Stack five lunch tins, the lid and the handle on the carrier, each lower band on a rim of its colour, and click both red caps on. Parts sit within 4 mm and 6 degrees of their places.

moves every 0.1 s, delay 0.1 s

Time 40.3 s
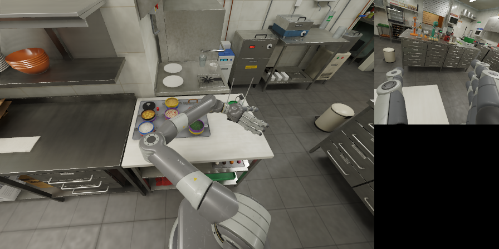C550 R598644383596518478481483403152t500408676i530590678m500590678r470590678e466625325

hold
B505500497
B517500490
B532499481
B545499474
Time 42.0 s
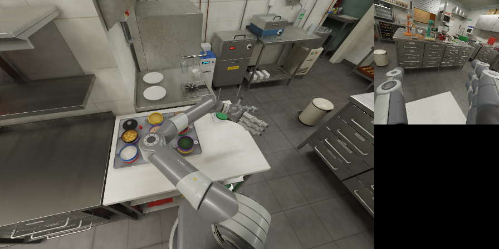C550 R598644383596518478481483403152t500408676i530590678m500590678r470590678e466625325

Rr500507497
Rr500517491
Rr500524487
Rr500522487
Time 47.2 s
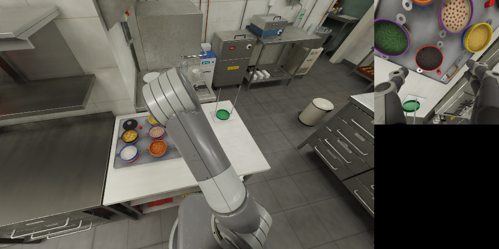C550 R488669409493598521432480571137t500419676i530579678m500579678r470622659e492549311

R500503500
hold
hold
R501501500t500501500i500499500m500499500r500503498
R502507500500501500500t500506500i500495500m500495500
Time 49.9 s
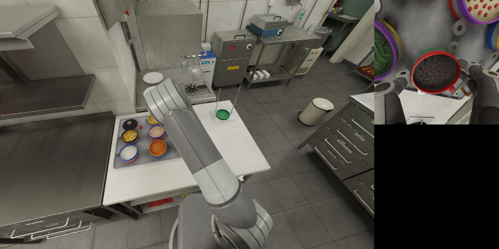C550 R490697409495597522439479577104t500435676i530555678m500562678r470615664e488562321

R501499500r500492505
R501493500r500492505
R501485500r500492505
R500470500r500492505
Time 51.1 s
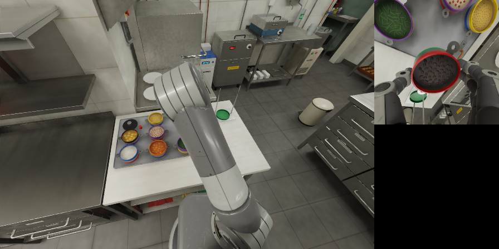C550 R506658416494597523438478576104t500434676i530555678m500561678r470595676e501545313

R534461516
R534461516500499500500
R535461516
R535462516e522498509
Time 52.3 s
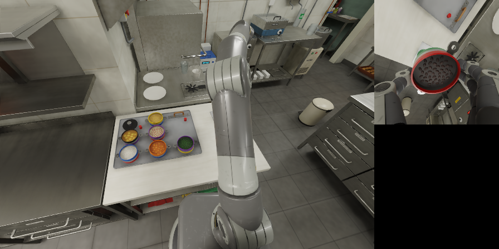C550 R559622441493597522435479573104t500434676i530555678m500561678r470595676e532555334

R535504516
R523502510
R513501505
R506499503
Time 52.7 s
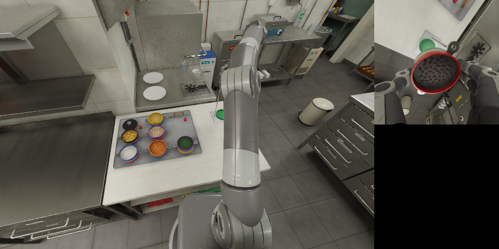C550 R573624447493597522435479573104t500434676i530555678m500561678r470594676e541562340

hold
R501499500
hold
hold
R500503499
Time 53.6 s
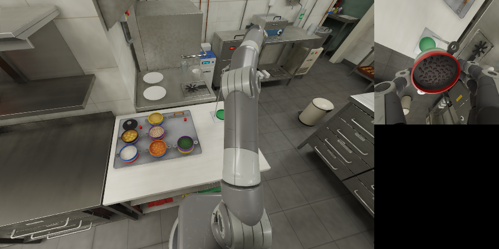C550 R574631448493597523435479573104t500434676i530555678m500561678r470594676e539563341

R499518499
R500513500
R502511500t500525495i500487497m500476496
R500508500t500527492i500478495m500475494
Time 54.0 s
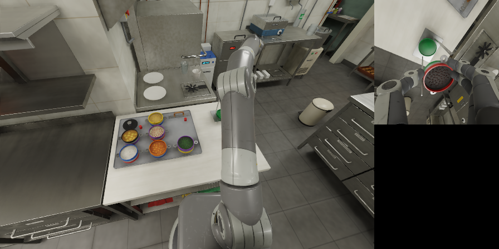C550 R573638448493597523435478573047t500466674i530530675m500537677r470594676e538564342

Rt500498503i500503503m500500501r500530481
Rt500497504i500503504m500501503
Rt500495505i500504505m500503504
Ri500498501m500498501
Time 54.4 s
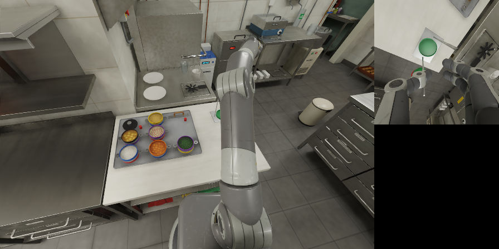C550 R573640448493597523435479573034t500473675i530526677m500530677r470620661e538564342

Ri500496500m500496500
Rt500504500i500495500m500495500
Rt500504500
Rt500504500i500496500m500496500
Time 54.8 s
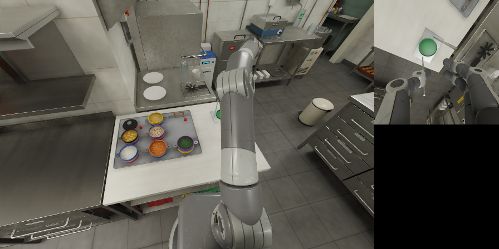C550 R573640448493597523435479573027t500475676i530522678m500525678r470624658e538564342

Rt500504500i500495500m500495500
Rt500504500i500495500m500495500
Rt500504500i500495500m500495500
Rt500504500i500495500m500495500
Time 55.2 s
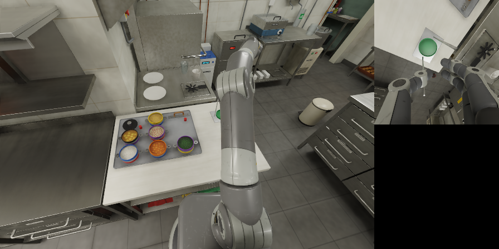C550 R573640448493597523435479573017t500480675i530516678m500520678r470624657e538564342

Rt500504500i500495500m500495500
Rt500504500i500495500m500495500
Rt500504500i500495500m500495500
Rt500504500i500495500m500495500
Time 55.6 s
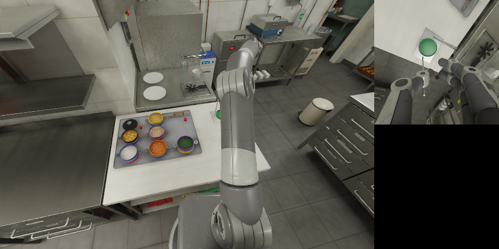C550 R573640448493597523435479573007t500484675i530511678m500514678r470624657e538564342

Rt500501500i500499500m500499500
R500496500t500490500i500514500m500510500
R500489500t500481500i500523500m500520500
R500478500t500474500i500529500m500526500
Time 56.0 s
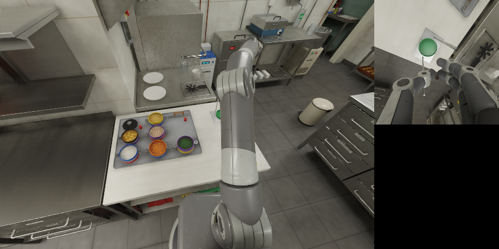C550 R573638448493597523435479573010t500482676i530514678m500516678r470624657e538564342

R500467499t500471500i500529500m500528500
R499460494t500470500i500529500m500529500
R498459486t500470500i500529500m500529500
R496467474t500472500i500529500m500529500
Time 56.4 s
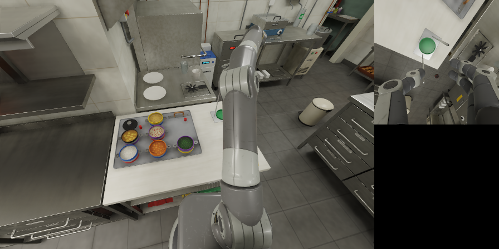C550 R573623446494597523435478573074t500451676i530548679m500548678r470624657e539558338

R493481461t500472500i500529500m500526500
R491491454t500478500i500521499m500521499
R491495453i500513499m500513499
R493497460t500490499i500505499
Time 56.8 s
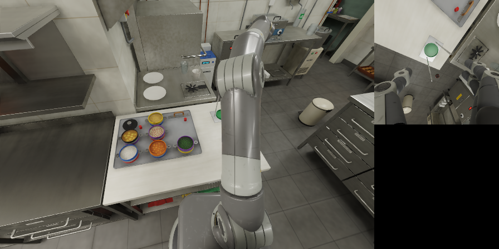C550 R570616429493597524436478573134t500421677i530580679m500579679r470624657e530542321

R496498473t500494500
R498499486t500495499
Rt500499500
hold
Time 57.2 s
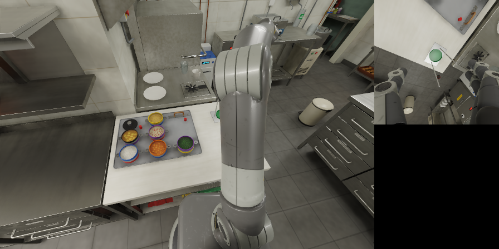C550 R568615418493597523435478573145t500414676i530583678m500583678r470624657e528537314

hold
hold
R499500500
R498501500500500501500
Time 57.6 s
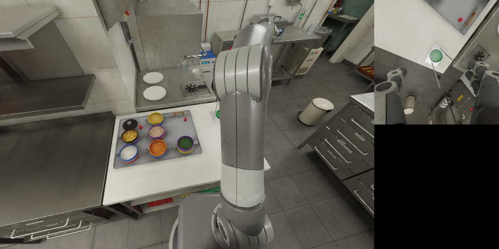C550 R568615418493597523435479573144t500415676i530583678m500583678r470624657e528538315

R497502501501500502500
R495503502502501503500
R492505502503502504500e503496495
R490507503504502505500e504496494
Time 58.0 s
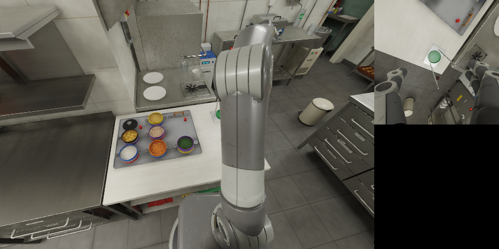C550 R565617419489596525438474574144t500415676i530583678m500583678r470624657e529537314

R489507504505502506500e502496494
R486508504505503507500e501496494
R484509504505504507500e502496493
R483510504506505508500
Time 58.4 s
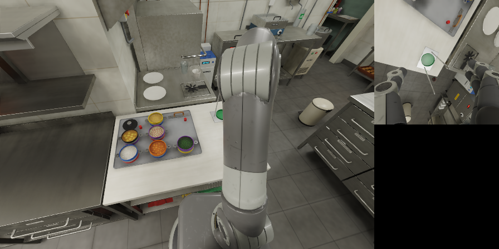C550 R559620421482593533444462574144t500415676i530583678m500583678r470624657e530535311

R483511504507506509500
R483511503507507510500
R484511502507508509500
R486511502507509508500
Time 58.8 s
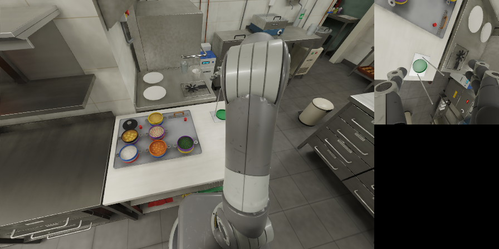C550 R551625423473585545459448575144t500415676i530583678m500583678r470624657e530533307

R489511503508509508500
R495509506510508505500
R503505509511507502500
R509502511511506499500
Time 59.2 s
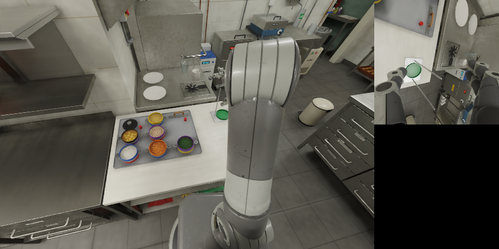C550 R549628426473575560473434570144t500415676i530583678m500583678r470624657e531531304

R515501511510506496500
R519501510509506494500
R521501509509506493500
R525501507508506492500
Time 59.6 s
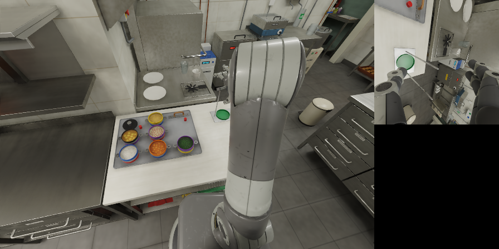C550 R557629431485567572473427563144t500415676i530583678m500583678r470624657e532531304

R528503504506507491500
R530505500504508490500
R530507497502508490500
R531509493501509490500
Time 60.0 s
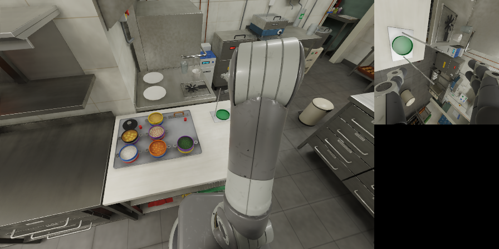C550 R571631432503563577470427561144t500415676i530583678m500583678r470624657e532532305

R531510490499509490500e497501502
R530511486497509490500e499500501
R529510483496509490500e500499500
R527509480495509492500e500499498
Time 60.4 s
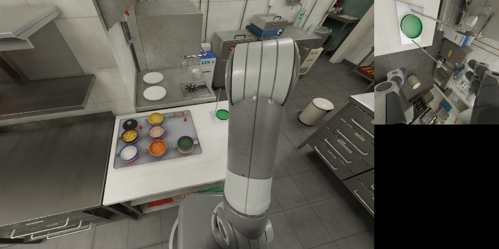C550 R585636426522564574468434568144t500415676i530583678m500583678r470624657e532532306

R523507478494509493500e500498495
R519504478493509494500
R514502476492509497500
R509500476492508499500e505494488
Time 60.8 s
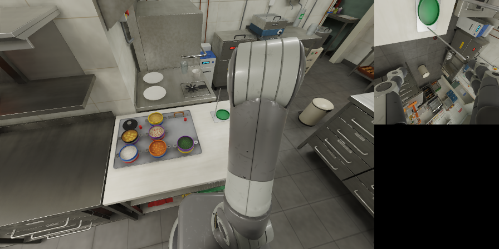C550 R594638415537569563473443578144t500415676i530583678m500583678r470624657e533530302

R505500475491507500500e503494487
R498500476491506502500e504494486
R493501476491505504500e505494486
R489501476491503506500e505494486
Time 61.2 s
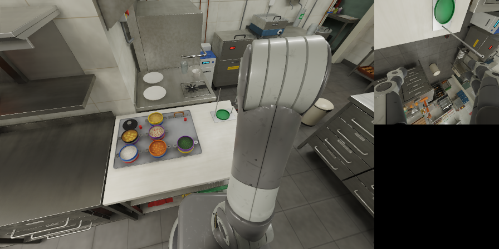C550 R594639404540577549482454587144t500415676i530583678m500583678r470624657e534528296

R486502477491502507500e505495486
R483502479491501507500e505496487
R481502481492500508500e504496488
R480501483493499508500e504496489
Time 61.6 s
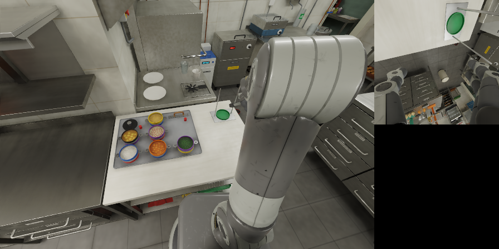C550 R587640394531587538488464592144t500415676i530583678m500583678r470624657e536525290

R480500484494499508500e504497490
R480500486494498508500e503497491
R480499488495497508500e503498492
R482498490496498508500
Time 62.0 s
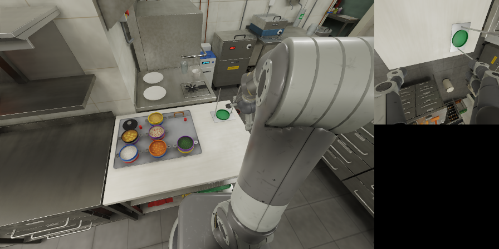C550 R577640387520593531489470595144t500415676i530583678m500583678r470624657e538524285

R483498492497498507500
R486498493497498506500
R488499494497498505500
R490498496498498504500
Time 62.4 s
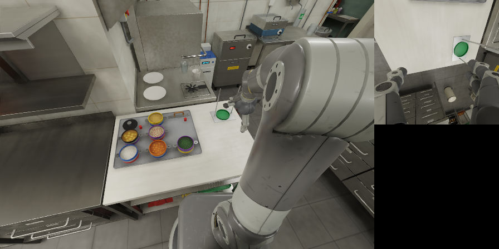C550 R570639383510596528489474596144t500415676i530583678m500583678r470624657e539523283

R493498497
R497499498500500502500
R499500500500500501500
hold
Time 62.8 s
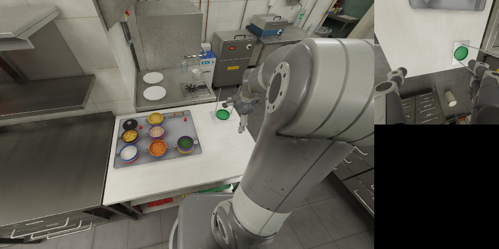C550 R568639383507596527489474596144t500415676i530583678m500583678r470624657e539523282

R500500500
hold
hold
hold
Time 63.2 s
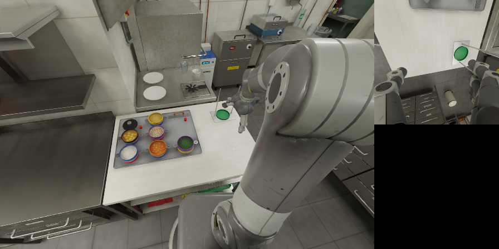C550 R568639383507596527489474596144t500415676i530583678m500583678r470624657e539523282

B500500499
B499500495
B499500489
B498500483
B497500477
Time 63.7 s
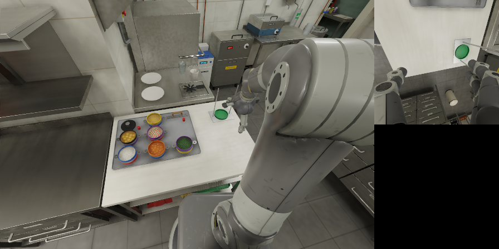C550 R568639383508596527489474596144t500415676i530583678m500583678r470624657e539523282

R501500500 B496500472
B496500467
B495500461
B494500456
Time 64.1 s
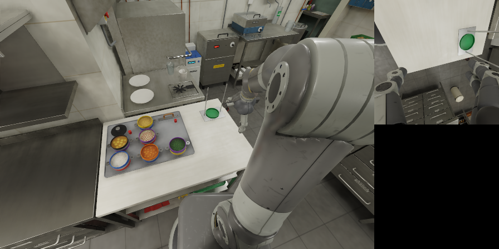C550 R568639383508596527489474596144t500415676i530583678m500583678r470624657e539523282

B494500452
R501500499 B494500448
B493500443
B492500438
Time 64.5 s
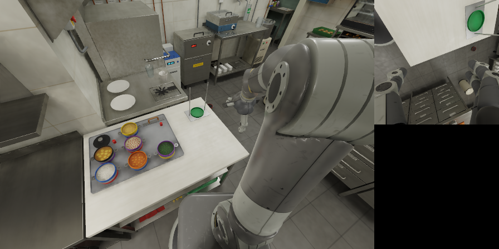C550 R568639382508596527489474596144t500415676i530583678m500583678r470624657e539523282

B492501435
B491501432
B491501429
B491501426
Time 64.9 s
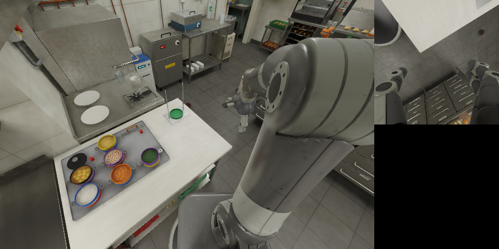C550 R568639383507596527489474596144t500415676i530583678m500583678r470624657e539523282

B490501423
B490501422
B490501420
B490501419
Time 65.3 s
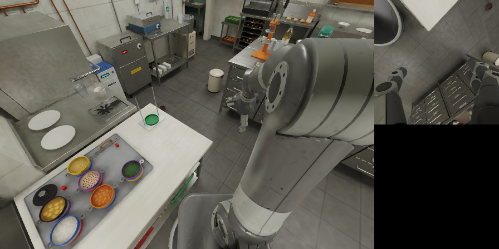C550 R568639383507596527489474596144t500415676i530583678m500583678r470624657e539523282

R501500500 B489501417
B489501417
B490501417
B490501418
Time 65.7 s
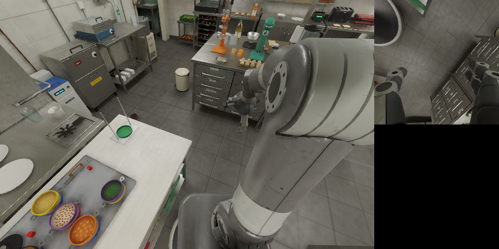C550 R569639383507596527489474596144t500415676i530583678m500583678r470624657e539523282

B490501418
B490501419
B490501420
B490501422
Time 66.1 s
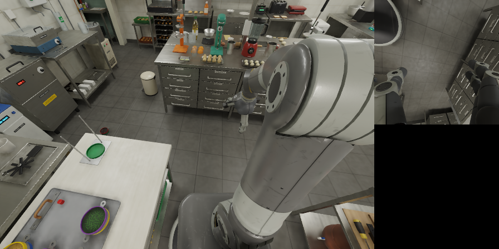C550 R569639383507596527489474596144t500415676i530583678m500583678r470624657e539523282

B490501424
B491501427
B491501430
R499500500 B492501434
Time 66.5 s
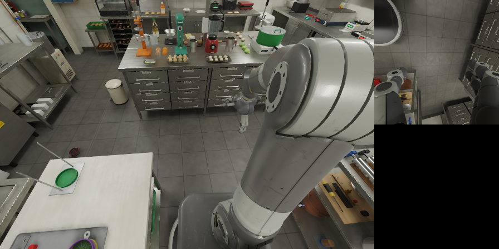C550 R569639383507596527489474596144t500415676i530583678m500583678r470624657e539523282

B492501437
B493501441
B493501445
B494501449
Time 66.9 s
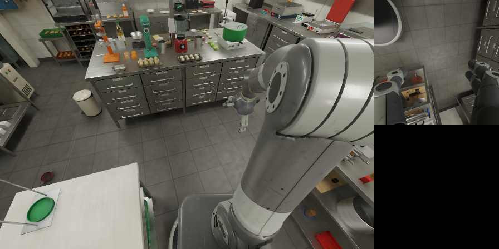C550 R569639382507596527489474596144t500415676i530583678m500583678r470624657e539523282

B494501454
B495501459
R499500500 B496501464
B497501469
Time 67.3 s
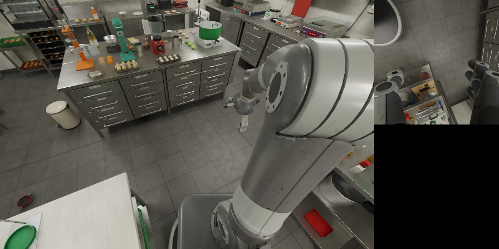C550 R568639383507596527489474596144t500415676i530583678m500583678r470624657e539523282

R499500501 B497501474
B497501480
B498501486
R499500500 B499501492
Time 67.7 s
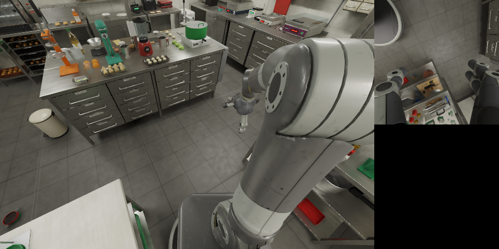C550 R568639383507596527489474596144t500415676i530583678m500583678r470624657e539523282

hold
B503501501
B506501504
R500500501 B509501505
